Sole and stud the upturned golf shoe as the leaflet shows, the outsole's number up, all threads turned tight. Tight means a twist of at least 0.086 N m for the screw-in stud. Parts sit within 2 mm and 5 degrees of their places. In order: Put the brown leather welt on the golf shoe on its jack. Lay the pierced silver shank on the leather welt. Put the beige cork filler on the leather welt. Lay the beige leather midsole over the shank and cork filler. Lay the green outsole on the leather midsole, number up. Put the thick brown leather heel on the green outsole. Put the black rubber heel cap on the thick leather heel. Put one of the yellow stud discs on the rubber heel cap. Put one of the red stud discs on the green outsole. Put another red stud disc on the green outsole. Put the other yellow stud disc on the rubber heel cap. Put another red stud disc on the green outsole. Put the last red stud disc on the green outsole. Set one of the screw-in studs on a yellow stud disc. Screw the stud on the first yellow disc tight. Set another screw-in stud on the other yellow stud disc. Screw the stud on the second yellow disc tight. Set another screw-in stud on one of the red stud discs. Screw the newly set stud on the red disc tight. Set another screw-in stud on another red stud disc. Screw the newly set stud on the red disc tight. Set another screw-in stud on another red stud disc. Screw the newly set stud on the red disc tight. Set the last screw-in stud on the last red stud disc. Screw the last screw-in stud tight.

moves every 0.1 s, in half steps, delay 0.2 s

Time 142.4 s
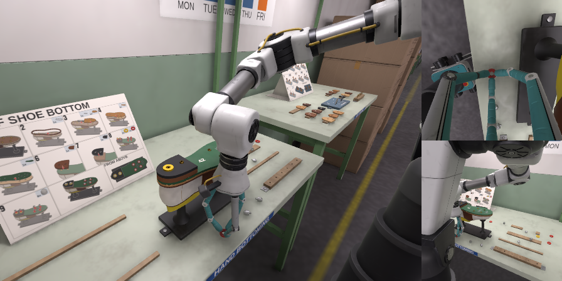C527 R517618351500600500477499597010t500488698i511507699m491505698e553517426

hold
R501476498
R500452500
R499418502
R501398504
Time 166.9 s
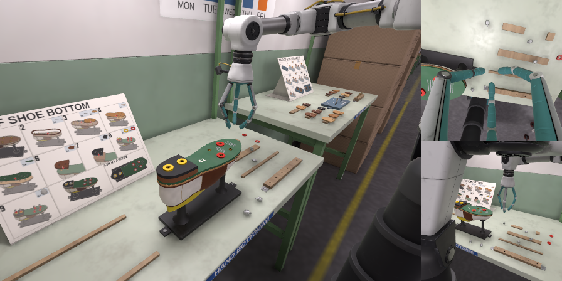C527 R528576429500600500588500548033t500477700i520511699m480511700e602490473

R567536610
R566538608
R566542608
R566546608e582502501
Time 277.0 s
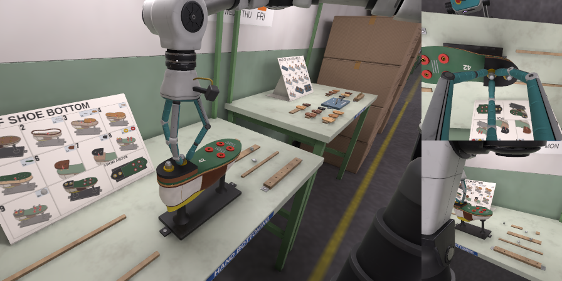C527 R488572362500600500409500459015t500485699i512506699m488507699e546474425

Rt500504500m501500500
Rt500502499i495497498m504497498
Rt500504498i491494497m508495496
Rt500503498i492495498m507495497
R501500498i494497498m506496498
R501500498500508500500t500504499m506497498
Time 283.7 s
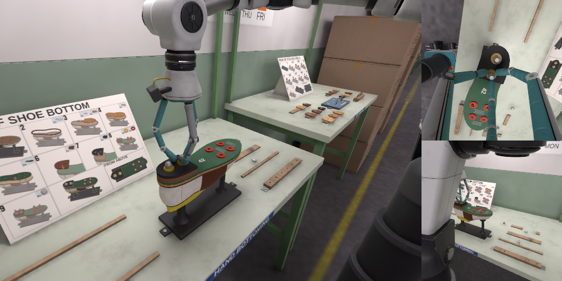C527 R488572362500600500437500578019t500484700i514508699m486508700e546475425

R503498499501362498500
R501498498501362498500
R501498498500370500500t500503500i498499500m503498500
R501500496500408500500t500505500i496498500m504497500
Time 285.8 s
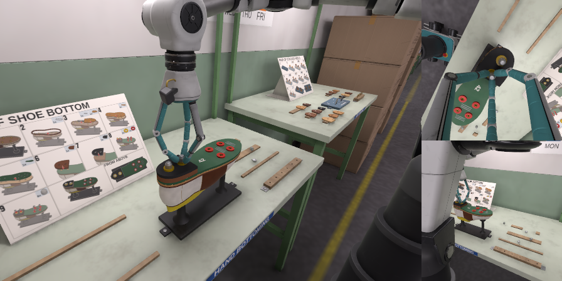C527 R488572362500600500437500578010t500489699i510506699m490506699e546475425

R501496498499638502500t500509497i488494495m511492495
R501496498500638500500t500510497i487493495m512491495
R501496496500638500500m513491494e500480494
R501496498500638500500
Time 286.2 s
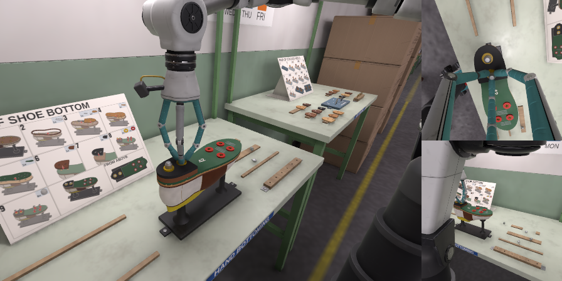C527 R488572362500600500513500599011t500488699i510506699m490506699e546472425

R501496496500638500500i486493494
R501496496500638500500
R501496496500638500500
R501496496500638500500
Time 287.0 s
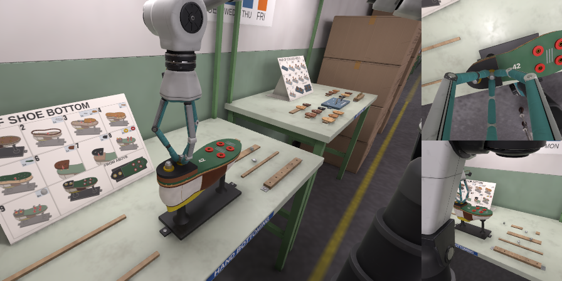C527 R488572362500600500600500492010t500489699i510506699m490506699e546467422

R501496496500638500500t500508497i489495496m510492496
R501496498500638500500t500510497i487494495m511491495
R501496496500638500500t500511496i486493494m513491494
R501496498500638500500
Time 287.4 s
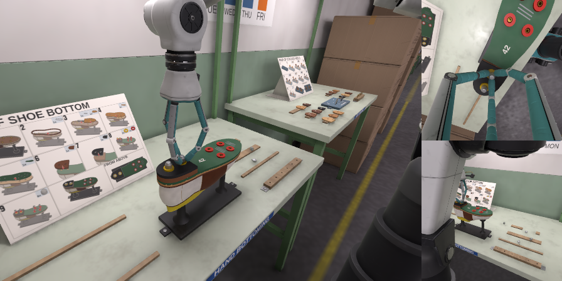C527 R488572362500600500555500416011t500488699i511506699m490506700e545461419

R501496496500638500500
R501496498500630500500t500508497i489495496m510493496e499472479
R501496496500594500500t500503499i496498499m503497499
R501496496500550500500t500499500i501500500m499500500
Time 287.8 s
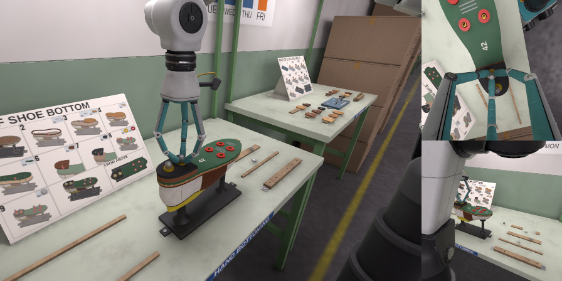C527 R488572362500600500477500403011t500488699i510506699m490506699e545457416

Rt500499500i501501500m499501500
Rt500499500i502501500m498501500
Rt500498500i502502500m498501500
Rm498501500
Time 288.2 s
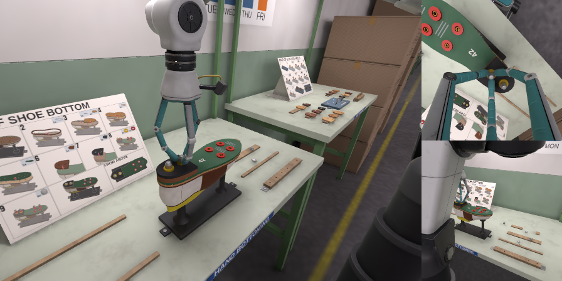C527 R488572362500600500448500415015t500486700i512506699m488507700e545455415

hold
R501500498500492500500t500499500
R501500498500456500500m499501500
R501498498500412500500
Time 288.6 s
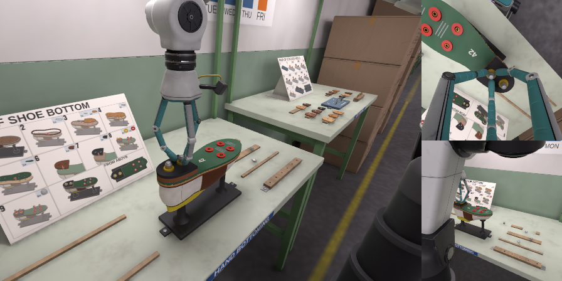C527 R488572362500600500448500414019t500484700i514508699m486508700e545455415

R501498498500380500500
R501498498502366501500
R501498496502364501500
R501498496502362501500
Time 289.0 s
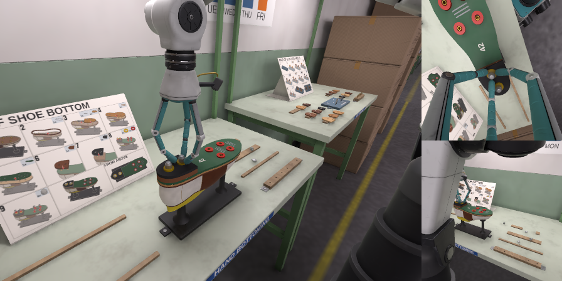C527 R488572362500600500495500400020t500484700i514508699m485508700e545458417

R501498498500362500500
R503498499500362500500
R501498498500362500500
R503498497502362501500e499522508
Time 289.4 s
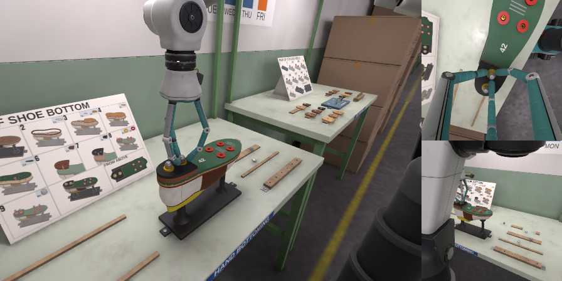C527 R488572362500600500569500428020t500484700i514508699m485508700e545463420

R501498496502362501500
R501498496502362501500
R501498496500364500500
R501498498500364500500e500518506
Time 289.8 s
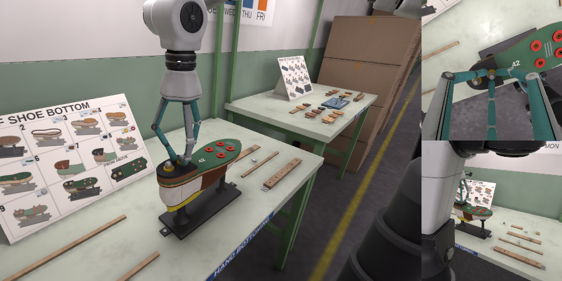C527 R488572362500600500600500501020t500484700i514508699m485508700e546467422

R501500498500362500500
R501498498500362500500
R501498496500362500500
R503498497500362500500
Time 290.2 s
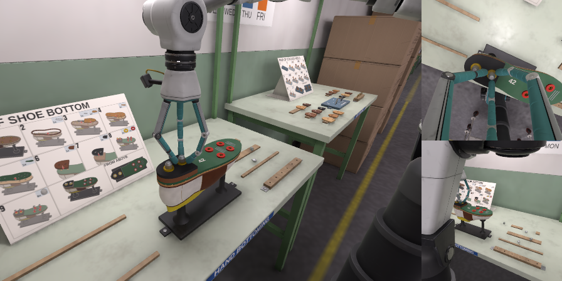C527 R488572362500600500560500580020t500484700i514508699m485508700e546471424

R501498496500362500500
R501498498502362501500e499512502
R501498498502362501500
R501500498500362500500
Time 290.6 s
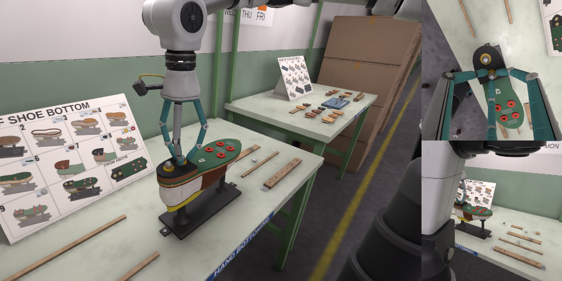C527 R488572362500600500484500599020t500484700i514508699m485508700e546474425

R501500496500362500500
R501498496500364500500
R501496496500364500500
R503498497500362500500e501506503
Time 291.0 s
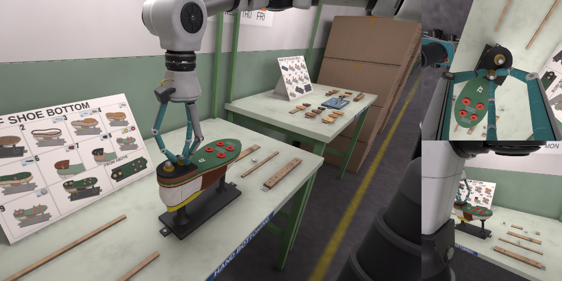C527 R488572362500600500417500556020t500484700i514508699m485508700e546476426

R501498496500362500500
R501498498502370501500t500503500i498499500m503498500
R501498498502408501500t500506500i496498500m505497500
Rm505497500
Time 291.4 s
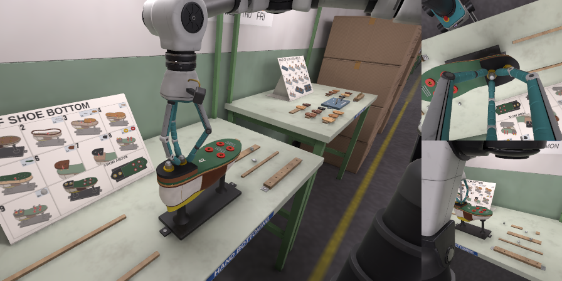C527 R488572362500600500401500489020t500484700i514508699m485508700e546477426

Rt500501500i496498500m505497500
Rt500504498i496497498m505497498
Rt500508497i491494496m510495496
Rt500512495i486492494m514492493
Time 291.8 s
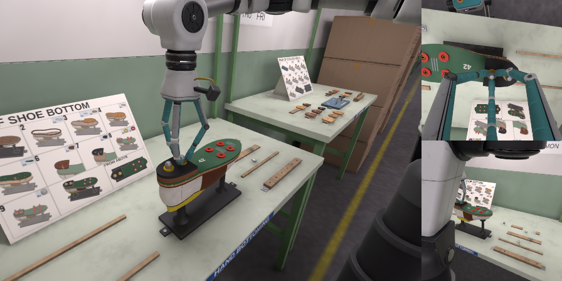C527 R488572362499600500409500460013t500487700i511507700m489506701e546477426

R501498496t500512496i486492494m514492494
hold
R501498496500510500500i486491494
R501498496500548500500
R501498496500592500500
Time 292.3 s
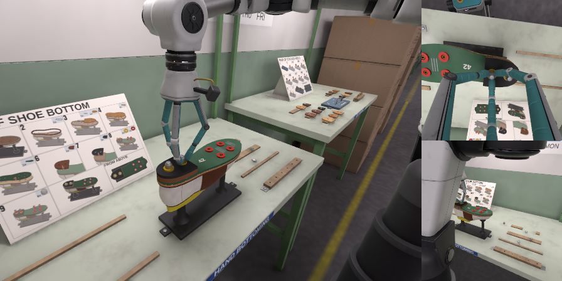C527 R488572362500600500408500461011t500488699i511506699m490506700e546478426

R501498496500622500500
R501498496500634500500
R501498496500636500500e501488498
R501498496500638500500
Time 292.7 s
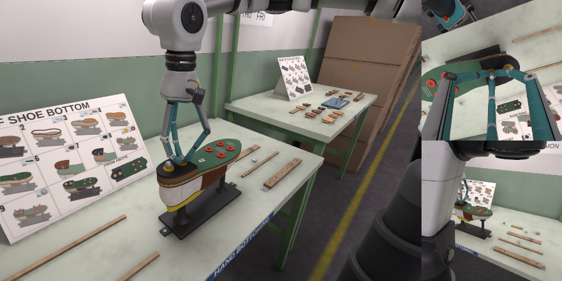C527 R488572362500600500402500520011t500488699i511506699m490506699e546477426

R501496496500638500500
R501496496500638500500
R501498498499638502500e501486498
R501498498499638502500
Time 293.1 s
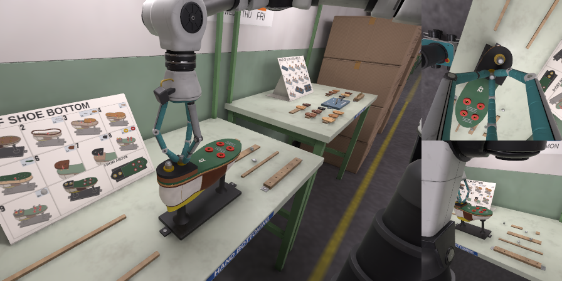C527 R488572362500600500439500579011t500489699i511506699m490506700e546475425

R501496498500638500500
R501496498500638500500
R499498497500638500500e497484491
R501498496502638501500
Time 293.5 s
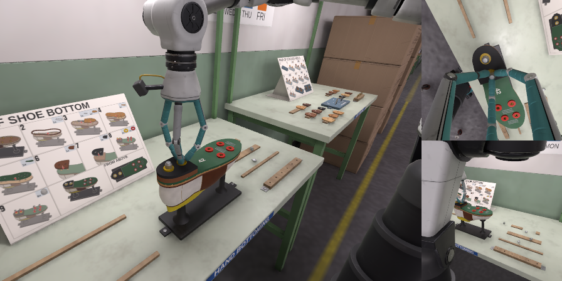C527 R488572362500600500515500599011t500488699i511506699m490506700e546472425

R501496498500638500500
R501496498500638500500
R501498498500638500500
R501498498502638501500e499480489
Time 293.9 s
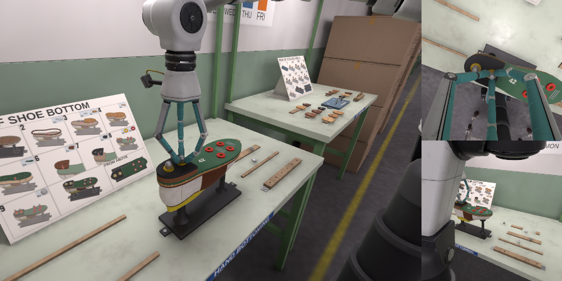C527 R488572362500600500582500557011t500488699i511506699m490506700e546469423

R501496498502638501500
R501496498500638500500
R501496498500638500500e500476487
R501496498500638500500
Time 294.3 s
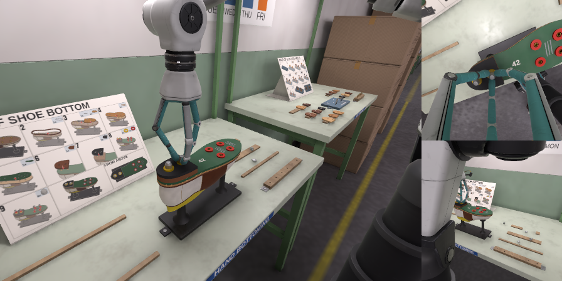C527 R488572362500600500595500469011t500488699i511506699m490506700e546465421

R501496496500638500500t500510497i486492494m513491494
R501496496500638500500
R503496497500638500500
R501496498500638500500e499472479
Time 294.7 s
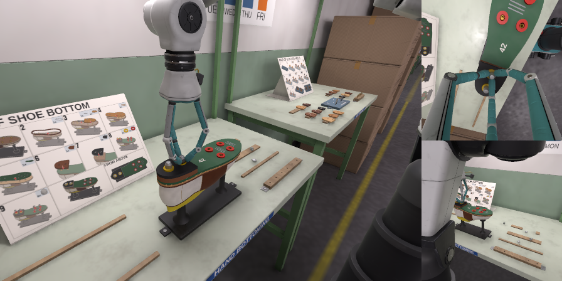C527 R488572362500600500543500410011t500488699i511506699m490506699e546461419

R501496496500636500500
R501496496500626500500t500508497i490495496m509494496
R503496497500588500500t500502499i497499499m503498499
R501496498500546500500t500499500i501500500m499500500
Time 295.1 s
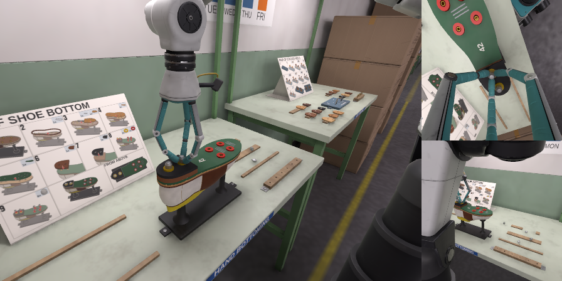C527 R488572362500600500474500403011t500488699i511506699m490506699e546457416

Rt500499500i501501500m499501500
R501498496500504500500t500498500i502501500m498501500
Rt500498500i502501500m498501500
Rt500498500
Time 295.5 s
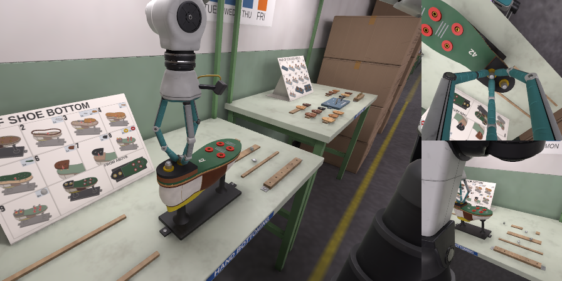C527 R488572362500600500447500415015t500486700i512507699m488506700e546454414

Rm498501500
R503498499
hold
R503498499500490500500
R503498497500450500500
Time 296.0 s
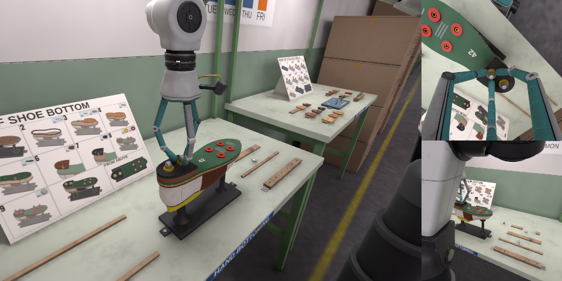C527 R488572362500600500447500415019t500484700i514508699m486508700e546454414

R501498496500408500500
R501498498502376501500
R500498500502366501500
R501500498502362501500i500501500
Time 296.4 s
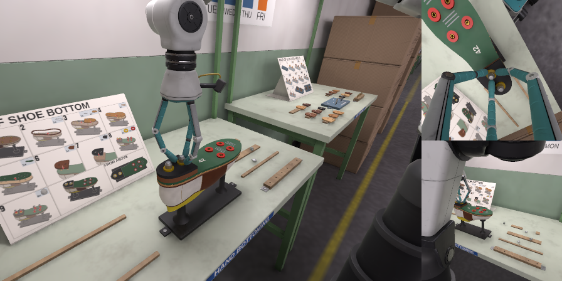C527 R489572362500600500477500403020t500484700i514508699m486508700e546456415

R501498496500362500500
R501498496500362500500
R501498498500364500500e500522513
R501498498500364500500
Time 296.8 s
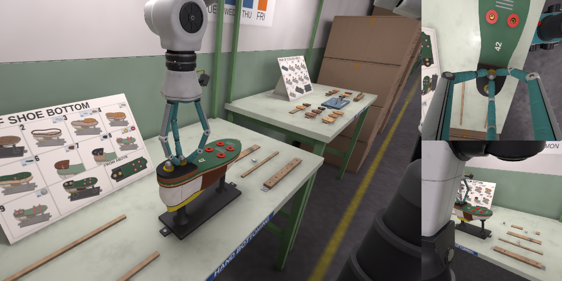C527 R488572362500600500563500422020t500484700i514509699m486508700e546462420

R501498496502362501500
R501498496502362501500
R501498496500362500500
R501498498500362500500
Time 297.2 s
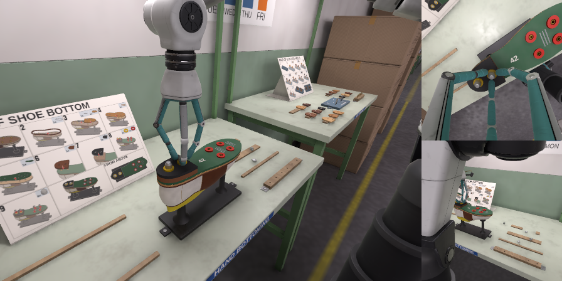C527 R488572362500600500598500482020t500484700i514509699m486508700e546465421

R501500498500362500500
R501498496500362500500
R501498496500364500500e502514507
R501498496500362500500
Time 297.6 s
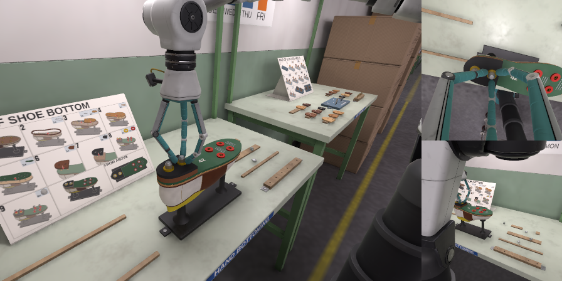C527 R488572362500600500574500567020t500484700i514509699m486508700e546470424

R503498499502362501500
R501498498502362501500
R501498498500362500500
R501500498500362500500
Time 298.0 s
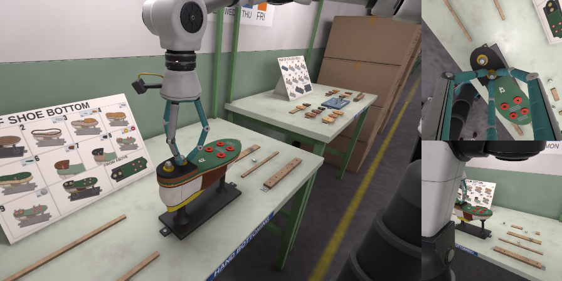C527 R488572362500600500513500599020t500484700i514509699m486508700e546472424

R501498496500362500500
R501498496500364500500e499512502
R501498496500364500500
R501498496500362500500
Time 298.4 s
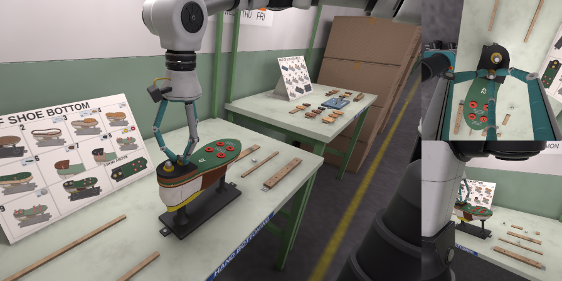C527 R488572362500600500437500578020t500484700i514509699m486508700e546475426

R501498496500362500500
R503498499502362501500
R501498498502372501500t500504500i497498500m504498500
R501498496502412501500t500505500i496497500m505497500
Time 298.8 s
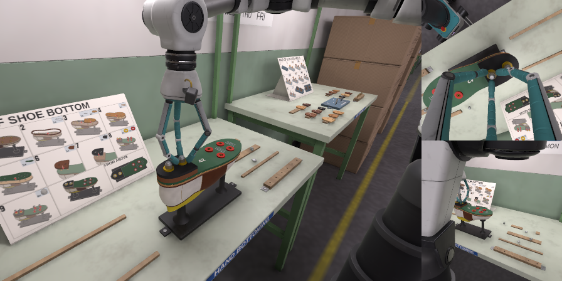C527 R488572362500600500400500508020t500484700i514509699m486508700e546477426

R501500498t500505500i496497500m505497500
Rt500501500i496497500m501500500
R501498496501498498500t500505498i494497498m507497497
Rt500511496i487492495m515492494
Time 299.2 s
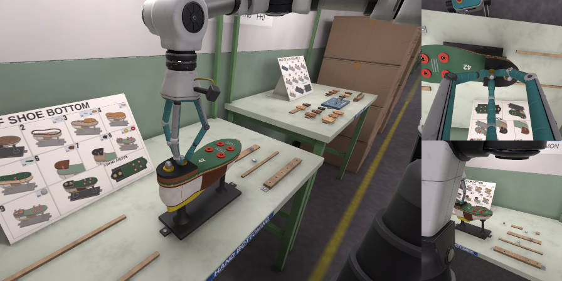C527 R488572362499600500408499460013t500487700i512507700m488506700e546478427

Rt500517493i480488490m522488490
Ri480487490m522488490
hold
R501498498499514502500m522488490
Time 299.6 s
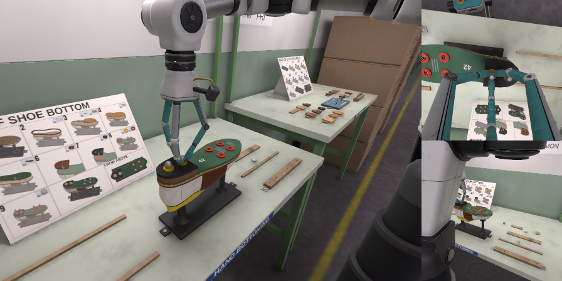C527 R488572362500600500408500460010t500489699i510506699m489506700e546479426

R501498498499552502500e499492497
R501498498500594500500
R501498496500622500500
R501498496500632500500
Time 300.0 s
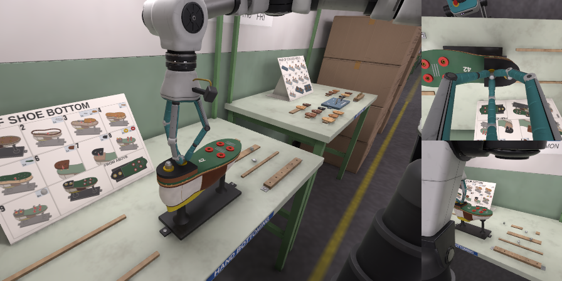C527 R488572362500600500403500475010t500489699i511505699m491506699e546478426

R501498496500634500500i478491491m519487491
R501498496500634500500e501488498
R501498496500634500500
R501498498500634500500m519486491
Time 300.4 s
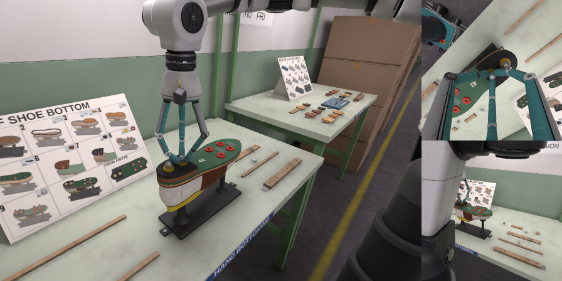C527 R489572362500600500413500549010t500489699i511505699m491507699e546476426

R501498498500636500500
R501498498500636500500
R501498498502636501500e500480494
R501498498500634500500i478492491m518485491
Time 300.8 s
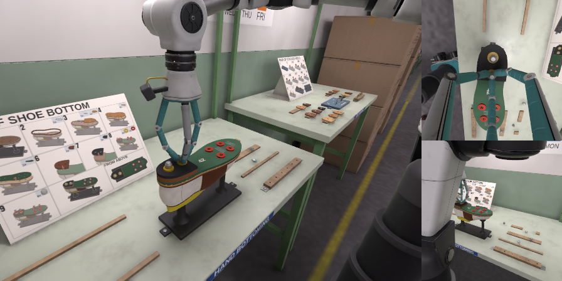C527 R488572362500600500484500599010t500489699i511505699m491506699e546474425

R501498498500634500500
R501496498500634500500
R501498498500636500500
R501498498502636501500
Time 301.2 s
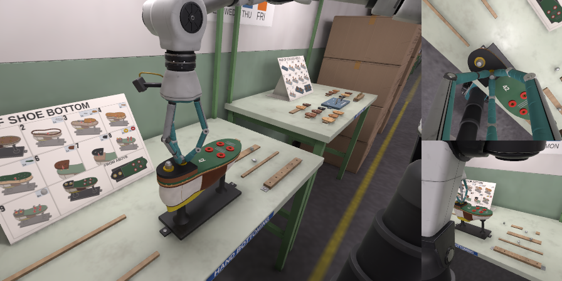C527 R488572362500600500559500581010t500489699i511505699m491506699e546471424

R503498499502636501500e501476492
R503498499500634500500
R503496499500634500500
R503498499500630500500i477492490m518485491
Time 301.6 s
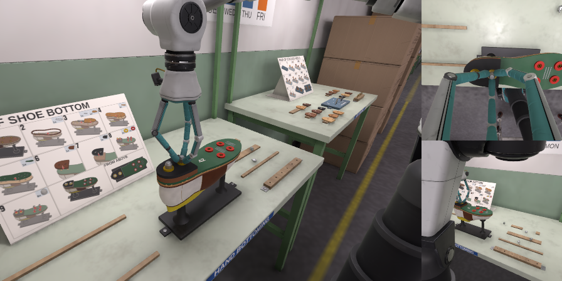C527 R488572362500600500597500524010t500489699i510505699m491506699e546468423

R503496499500618500500
R503496499502604501500
R503496499502594501500
R503496499500590500500t500515495i476494491m517483491
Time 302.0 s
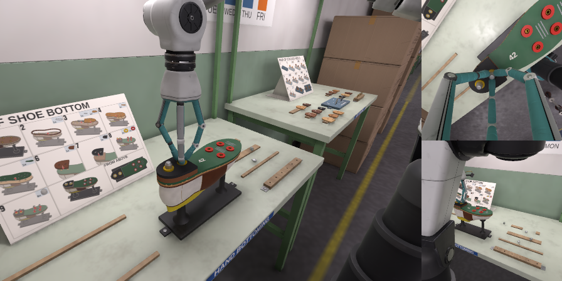C527 R488572362500600500584500446010t500489699i511505699m491507699e546464421

R503496499500588500500
R503496497500588500500i475495490m516481491e500480487
R503496497500588500500
R503496497500588500500
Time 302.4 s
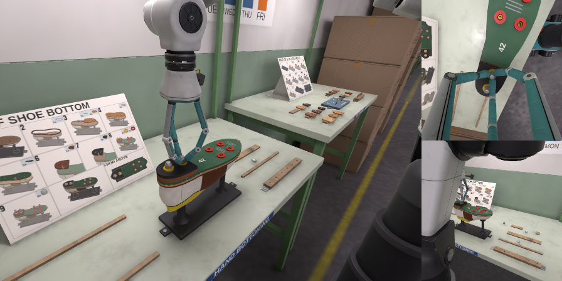C527 R488572362500600500546500411010t500489699i511504699m492507699e546461419

R501496496500588500500i475498490m515479490
R501496496500580500500i475500491m514477490
R501496496500554500500i475501491m513475490
R501496496500528500500i474503491m512474490
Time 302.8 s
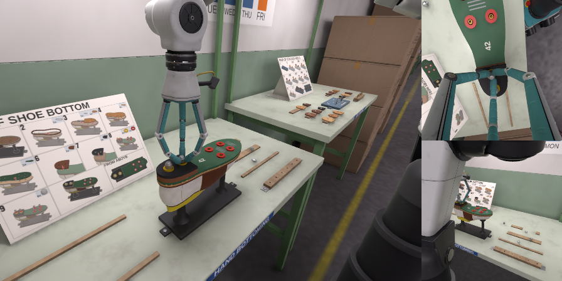C527 R488572362500600500503500400010t500489699i511502699m492510699e546459418

hold
hold
hold
hold
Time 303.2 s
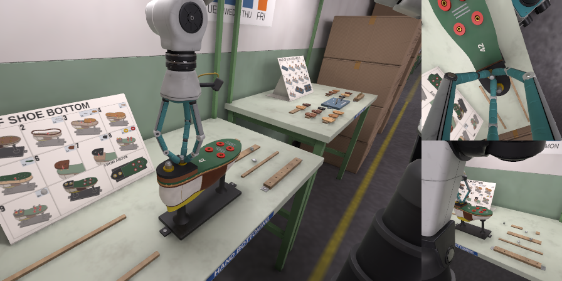C527 R488572362500600500485500401010t500489699i511501699m492509699e546457417

Rt501513495i479498492m515482491
Rt500506498i490500497m506491497
Rt500499500i500501500m499500500
Rt500499500i501501500
Rt500499500i501502500m498500500
Rt500498500i501502500m498500500
Rt500497500i503503500m497502500
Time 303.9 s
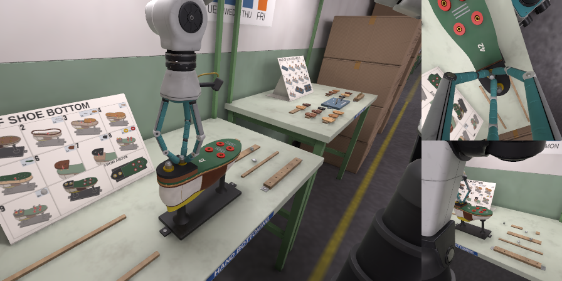C527 R488572362500600500485500401013t500487699i513501699m491510700e546457417

Rt500495500i503505500m495501500
Ri502505500m495500500
Ri501504500m496498500
Rt500499500i501503500m497499500
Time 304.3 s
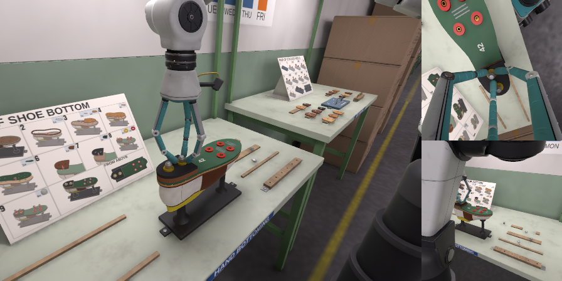C527 R488572362500600500485500401023t500482699i516506699m486511700e546457417

R501482498t500494501i506505501m494502500
R502460501m494503500
R502442520500494500500t500495500
R505438548500486500500
